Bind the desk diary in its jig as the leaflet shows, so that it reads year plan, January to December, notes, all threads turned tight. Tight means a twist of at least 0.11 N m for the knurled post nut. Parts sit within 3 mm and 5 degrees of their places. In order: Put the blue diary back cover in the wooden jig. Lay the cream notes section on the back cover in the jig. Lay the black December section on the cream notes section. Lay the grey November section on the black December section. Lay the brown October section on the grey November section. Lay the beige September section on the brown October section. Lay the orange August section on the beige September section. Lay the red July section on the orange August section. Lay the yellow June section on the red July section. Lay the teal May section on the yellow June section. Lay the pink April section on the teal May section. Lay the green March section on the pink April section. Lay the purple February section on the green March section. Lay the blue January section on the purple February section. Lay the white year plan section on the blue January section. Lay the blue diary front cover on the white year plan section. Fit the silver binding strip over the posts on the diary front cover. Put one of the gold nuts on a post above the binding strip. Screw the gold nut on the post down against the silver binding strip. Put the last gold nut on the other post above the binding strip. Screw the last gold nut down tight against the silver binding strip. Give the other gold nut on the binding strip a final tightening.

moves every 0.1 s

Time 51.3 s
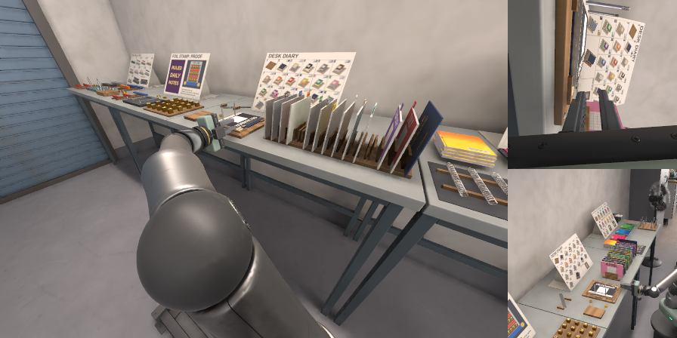C534 R483550400557500582479403514016e489534272 E491534

R540496473485500479500
R540496472485500479500
R541496472486501479500
R541496473485501479500
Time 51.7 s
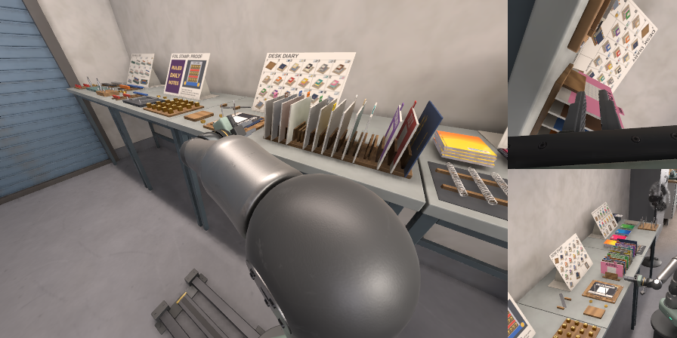C534 R501548388557500582450420534016e515525266 E491534

R540497473485501479500
R541496473485501479500
R541495473485501478500
R541495473486501478500
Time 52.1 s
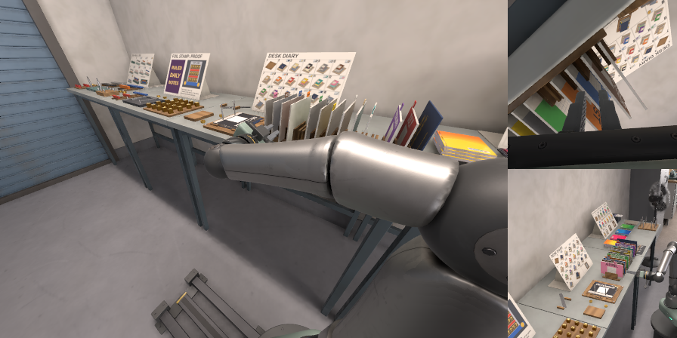C534 R518547376557501582429451550016e551525270 E491534

R541495472486501479500
R541494472486501479500e557520489
R539494474487501480500e550521485
R532496479489501484500e535517484
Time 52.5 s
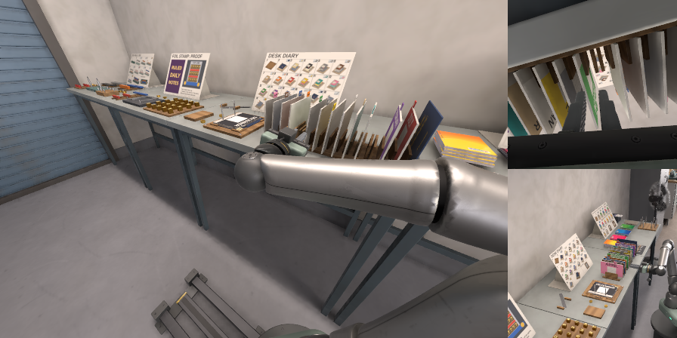C534 R535545364557500582418487556016e576534265 E491534

R522497485492501489500e522511486
R512498492496501494500e511506492
R505499497
hold
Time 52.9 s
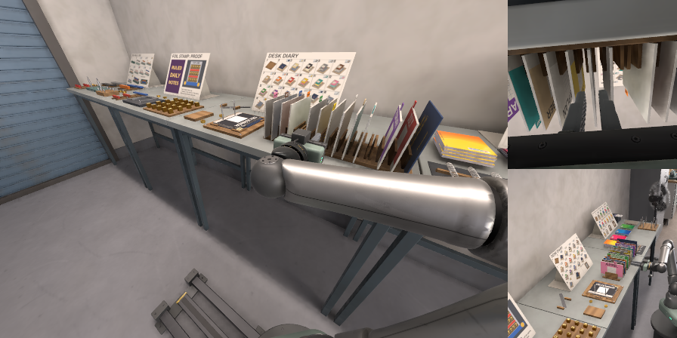C534 R541545360557500582418500557016e583537261 E491534

hold
hold
R506500509
R512500517
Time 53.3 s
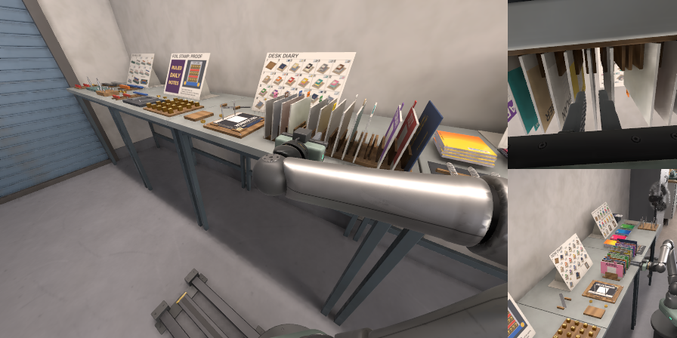C534 R542544361558500582418500558016e583537261 E491534

R512500516
R508500511
R505500506
R502500502e502502503
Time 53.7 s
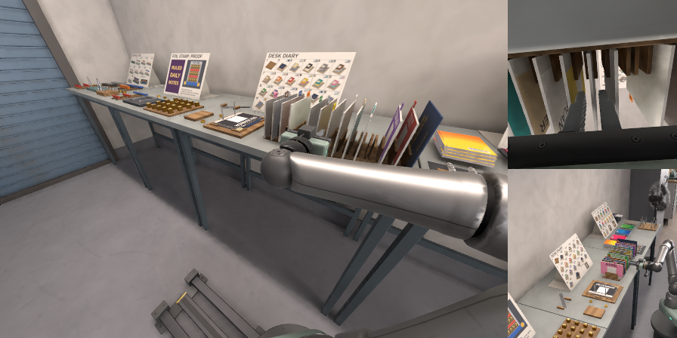C534 R547544366558500582418500558016e582537261 E491534

hold
R500500500500500500484
hold
R500500500
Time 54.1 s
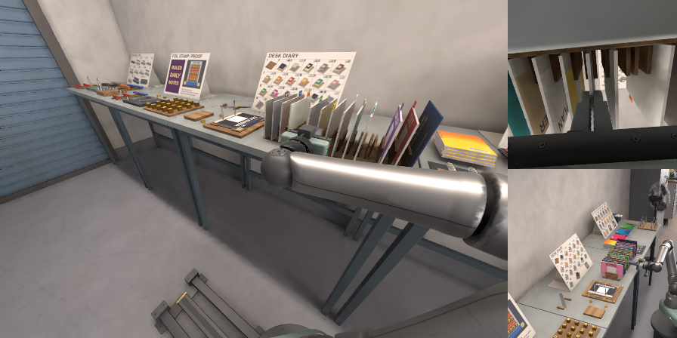C534 R546544366558500582418499558003e583537262 E491534

hold
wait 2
R500486500
R500470500e500500498
R500455500e499499500
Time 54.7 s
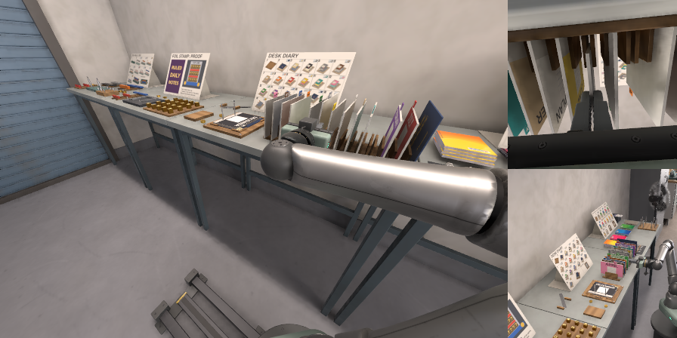C534 R546538366558501582418500558003e583537262 E491534

R500443500e495497500
R500437500500500499500e491494501
R500437500e488493502
R498443501502500501500e485492504
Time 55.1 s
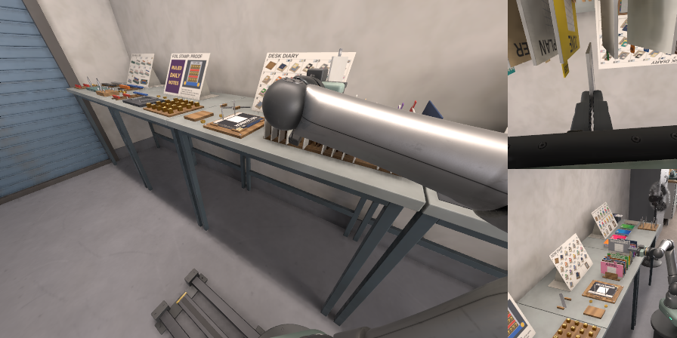C534 R546512367558501582418500558003e579535262 E491534

R495452503503500502500e481491506
R484472511505500505500e476488508
R472492519507500509500e468486511
R461505527510500513500e459485513
